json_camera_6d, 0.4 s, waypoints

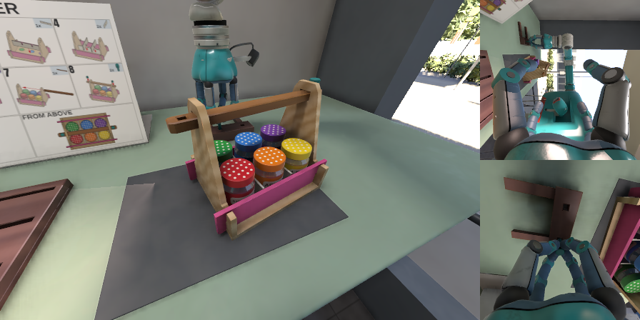R -46 -97 357, 1 78 62, -23 60 -76, 7, tips 0 -9 122, 9 0 122, 0 11 123, -11 0 123. L -390 -73 46, 83 -34 44, -39 -92 3, 91, tips 0 53 123, 52 0 123, 0 -52 124, -53 0 123. Base. Head -24 38. Camera 185, 0 -79 -62
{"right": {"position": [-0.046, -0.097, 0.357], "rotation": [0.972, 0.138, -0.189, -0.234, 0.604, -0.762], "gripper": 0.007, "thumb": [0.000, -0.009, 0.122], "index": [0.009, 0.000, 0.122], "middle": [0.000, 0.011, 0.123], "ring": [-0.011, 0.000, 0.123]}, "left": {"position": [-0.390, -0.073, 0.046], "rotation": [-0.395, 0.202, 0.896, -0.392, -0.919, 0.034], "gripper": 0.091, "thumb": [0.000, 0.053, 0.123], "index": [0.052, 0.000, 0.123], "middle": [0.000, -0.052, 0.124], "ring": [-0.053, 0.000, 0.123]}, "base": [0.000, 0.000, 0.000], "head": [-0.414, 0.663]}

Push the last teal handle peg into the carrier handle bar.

{"right": {"position": [-0.046, -0.137, 0.262], "rotation": [0.987, -0.105, 0.125, 0.163, 0.605, -0.779], "gripper": 0.000, "thumb": [0.000, 0.022, 0.095], "index": [-0.030, 0.000, 0.080], "middle": [0.000, -0.029, 0.079], "ring": [0.029, 0.000, 0.079]}, "left": {"position": [-0.390, -0.073, 0.046], "rotation": [-0.399, 0.196, 0.896, -0.383, -0.923, 0.032], "gripper": 0.092, "thumb": [0.000, 0.053, 0.123], "index": [0.052, 0.000, 0.123], "middle": [0.000, -0.052, 0.123], "ring": [-0.053, 0.000, 0.123]}, "base": [0.001, 0.000, -0.001], "head": [-0.415, 0.663]}
